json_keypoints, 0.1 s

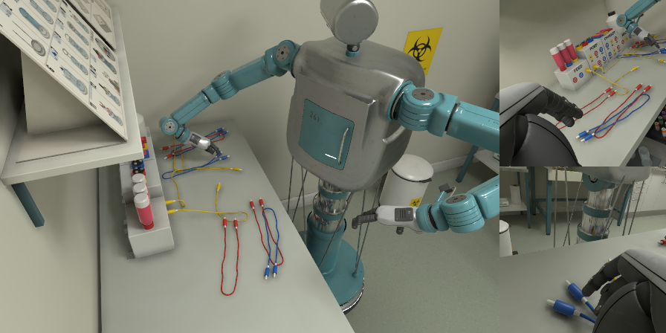R 268 -474 41, -50 -17 -85, -31 95 0, 47, tips 15 5 123, 15 89 124, 6 43 74. L 292 327 250, -18 -34 -92, -64 75 -15, 96, tips 15 12 123, 21 -106 124, 4 -106 125. Base. Camera 960 574 978, -51 -58 -64, -75 66 0
{"right": {"points": [328.1, -453.9, 142.3, 278.1, -505.5, 40.5, 257.3, -442.0, 40.5], "thumb": [15.1, 4.6, 122.9], "index": [15.2, 89.4, 124.0], "middle": [6.2, 43.5, 74.2]}, "left": {"points": [313.3, 367.6, 361.4, 254.7, 371.1, 241.7, 328.8, 283.5, 259.1], "thumb": [15.2, 12.0, 123.1], "index": [21.2, -105.7, 124.2], "middle": [4.1, -106.2, 125.3]}, "base": [0.0, 0.0, 0.000]}

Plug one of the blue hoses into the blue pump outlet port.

{"right": {"points": [319.5, -458.2, 127.5, 268.4, -508.7, 25.7, 248.9, -445.2, 25.7], "thumb": [15.3, 4.5, 122.7], "index": [15.3, 89.4, 124.0], "middle": [6.2, 43.5, 74.1]}, "left": {"points": [313.3, 367.6, 361.0, 254.7, 371.1, 241.3, 328.8, 283.5, 258.7]}}
